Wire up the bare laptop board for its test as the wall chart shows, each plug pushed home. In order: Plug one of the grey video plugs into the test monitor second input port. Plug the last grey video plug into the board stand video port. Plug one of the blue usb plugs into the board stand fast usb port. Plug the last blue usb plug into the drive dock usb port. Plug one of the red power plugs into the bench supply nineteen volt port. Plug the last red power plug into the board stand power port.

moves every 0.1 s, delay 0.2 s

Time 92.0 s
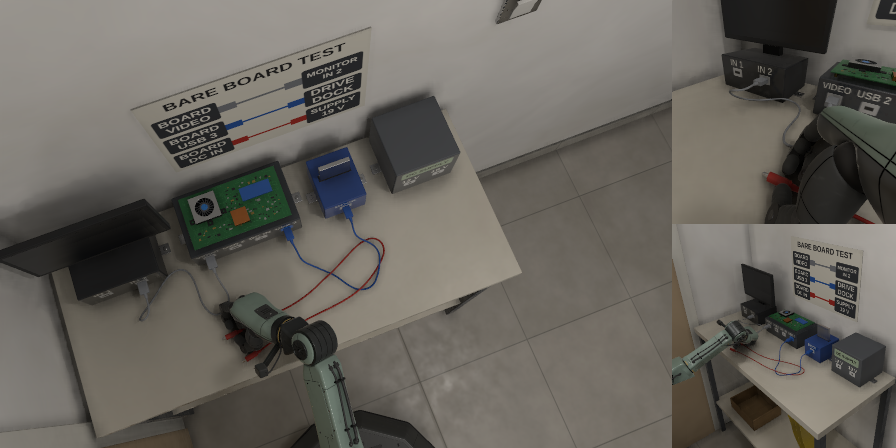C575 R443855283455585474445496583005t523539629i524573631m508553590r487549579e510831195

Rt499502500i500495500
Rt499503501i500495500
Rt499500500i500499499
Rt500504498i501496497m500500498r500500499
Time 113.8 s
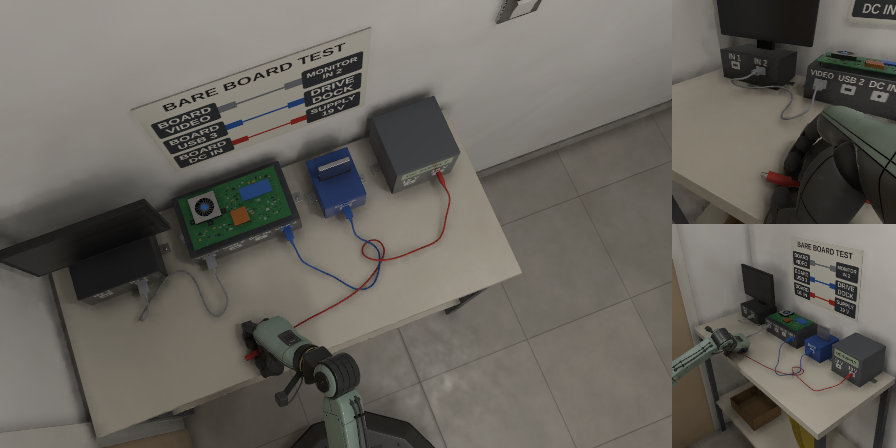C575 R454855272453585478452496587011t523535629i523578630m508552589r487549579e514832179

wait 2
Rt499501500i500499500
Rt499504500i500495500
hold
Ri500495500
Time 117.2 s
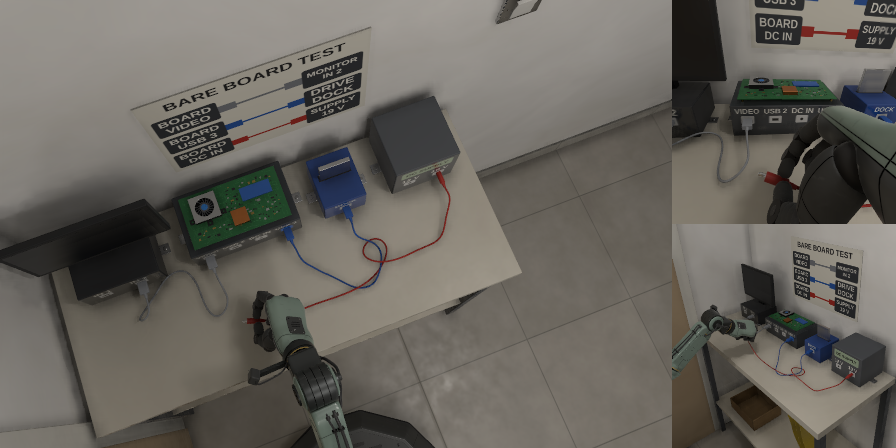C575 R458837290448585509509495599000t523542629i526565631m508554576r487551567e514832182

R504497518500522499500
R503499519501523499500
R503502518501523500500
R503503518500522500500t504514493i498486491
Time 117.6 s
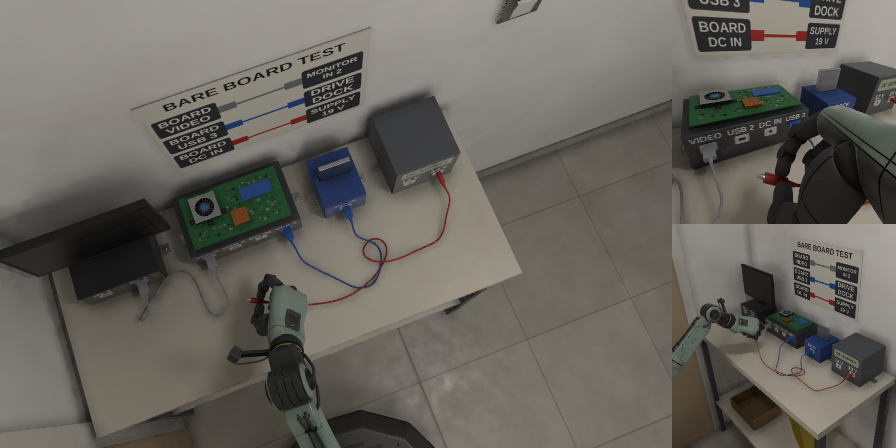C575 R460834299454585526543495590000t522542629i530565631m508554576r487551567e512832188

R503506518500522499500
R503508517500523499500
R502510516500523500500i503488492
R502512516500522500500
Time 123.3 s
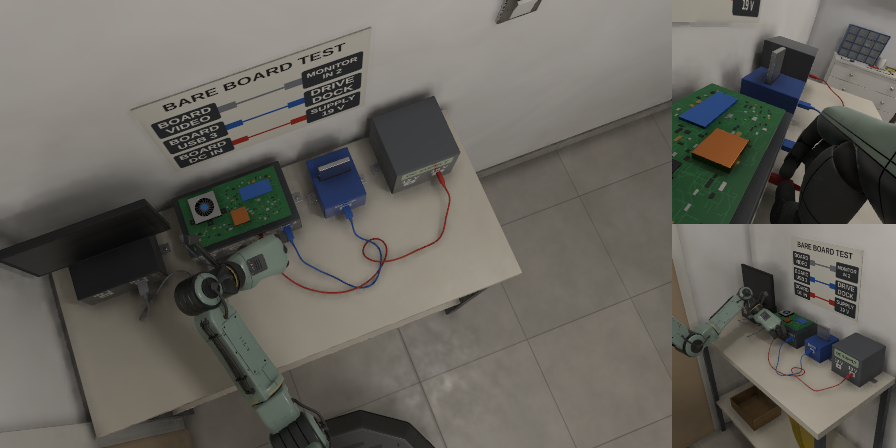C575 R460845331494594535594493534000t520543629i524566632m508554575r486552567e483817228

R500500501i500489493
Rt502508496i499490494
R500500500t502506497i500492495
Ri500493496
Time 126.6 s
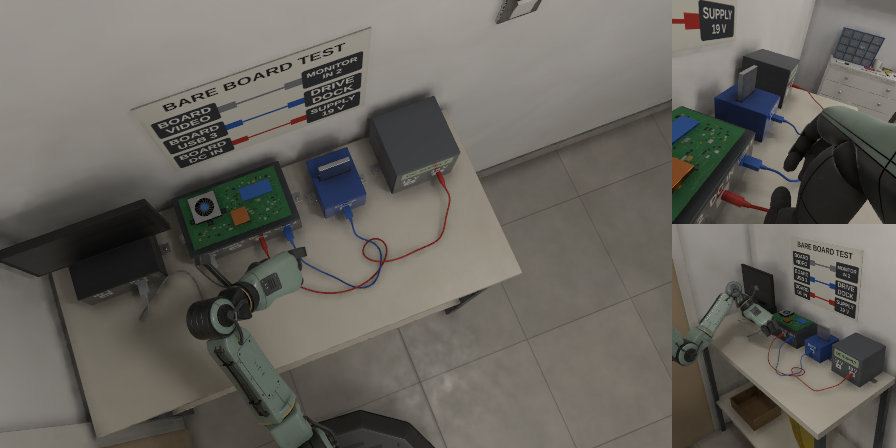C575 R469832318493592539594493534011t523535629i523578631m508553590r487548579e488822220

R536488465505500502500
R536488465505501502500
R533489469504501501500
R527491475503500500500
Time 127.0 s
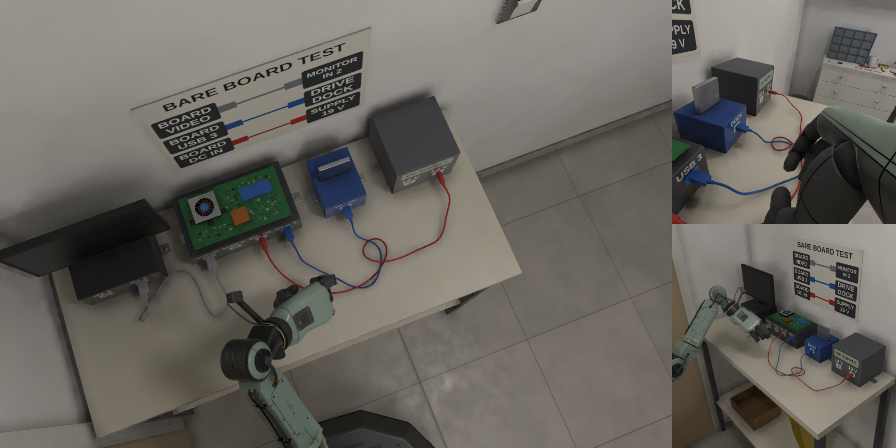C575 R485826303490588546594494533011t523535629i523578631m508553590r487548579e499828206

R519494482502500500500
R512497489502501500500
R506499495501501500500
hold
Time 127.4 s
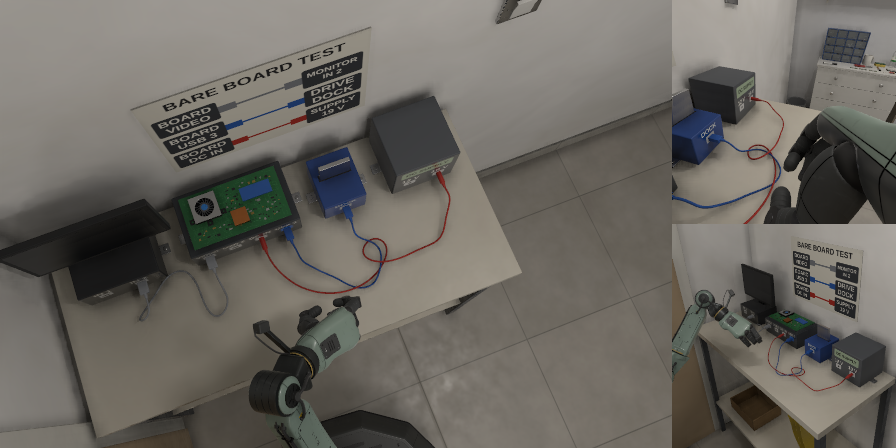C575 R495822294488586550594494533011t523535629i523578631m508553590r487548579e507831194

hold
R500500500
hold
hold
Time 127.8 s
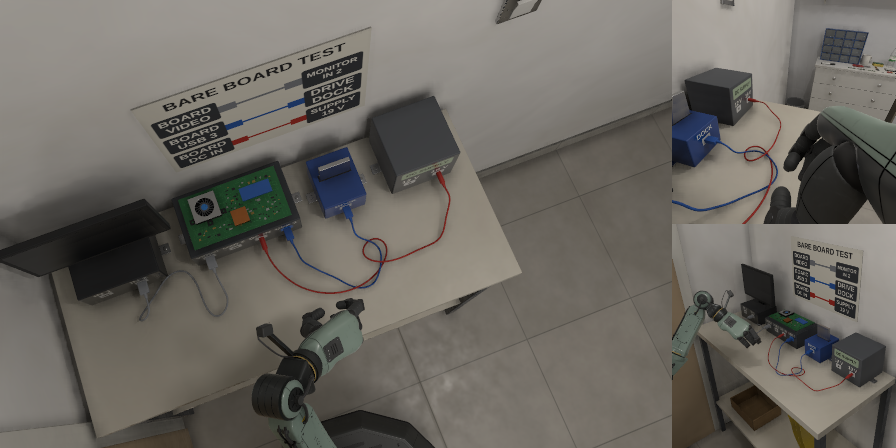C575 R496822293489586550594493532011t523535629i523578631m508553590r487548579e508831193

hold
hold
hold
hold
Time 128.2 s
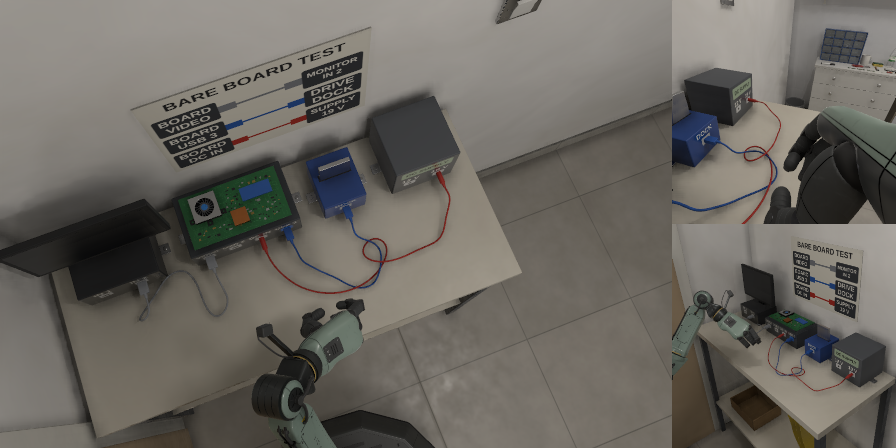C575 R496822293489586550594493532011t523535629i523578631m508553590r487548579e508831193

hold
hold
hold
hold
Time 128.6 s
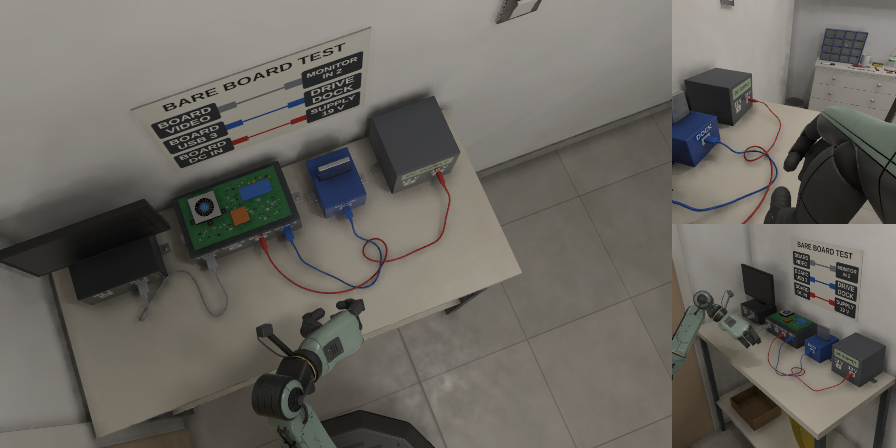C575 R496822293489586550594493532011t523535629i523578631m508553590r487548579e508831193

done
